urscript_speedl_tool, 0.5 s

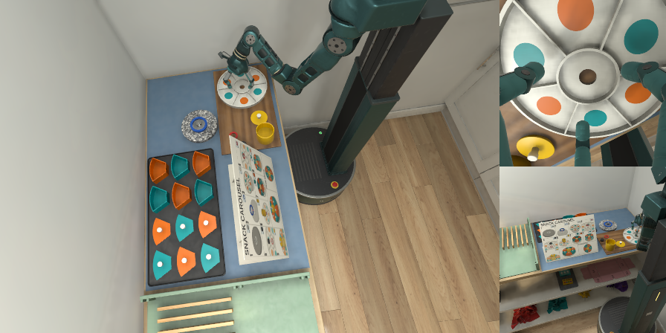R -111 1056 853, -1 100 0, 89 1 45, 91, tips 0 -54 152, 47 27 152, -47 27 152. Base. Camera 1117, -6 93 37, 100 6 0

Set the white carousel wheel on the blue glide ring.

speedl(in_tool([0.003, 0.011, 0.012, -0.01, -0.01, 0.02]), a=5)
rq_move(97)
set_thumb([0.000, 0.000, 0.000])
set_index([0.000, 0.000, 0.000])
set_middle([0.000, 0.000, 0.000])
set_base([0.000, 0.000, 0.000])
